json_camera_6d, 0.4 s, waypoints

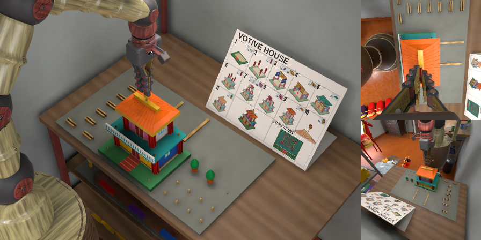R -100 -95 1636, -1 67 74, 67 -54 50, 3. Base. Camera 1461, 0 -66 -75
{"arm": {"position": [-0.100, -0.095, 1.636], "rotation": [-0.738, -0.508, 0.444, 0.675, -0.544, 0.498], "gripper": 0.003}, "base": [0.000, 0.000, 0.000]}

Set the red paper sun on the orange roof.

{"arm": {"position": [-0.100, -0.091, 1.641], "rotation": [-0.738, -0.508, 0.445, 0.675, -0.545, 0.498], "gripper": 0.000}, "base": [0.000, 0.000, 0.000]}
